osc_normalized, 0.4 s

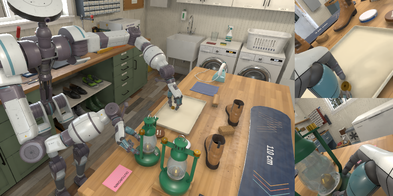R 697 99 54, 81 32 -49, 36 -93 0, 32, tips 28 22 153, 26 94 155, 9 54 91. L 577 587 25, 0 0 -100, -99 13 0, 19, tips 21 -31 154, 22 -86 155, 9 -54 93. Base. Camera 1193 -442 772, -56 66 -50, 75 66 4

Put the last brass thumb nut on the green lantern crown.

[0.000, 0.000, 0.000, 0.000, 0.000, 0.000, 0.45, 0.000, 0.000, 0.000, 0.000, 0.000, 0.000, 0.000, 0.000, 0.000, 0.000, 0.000, 0.000, 0.000, 0.000, 0.000, 1.00, 0.000, -0.045, 0.000, 0.007, 0.054, 0.001, 0.000, 0.000, 0.000, 0.000, 0.000, 0.000]
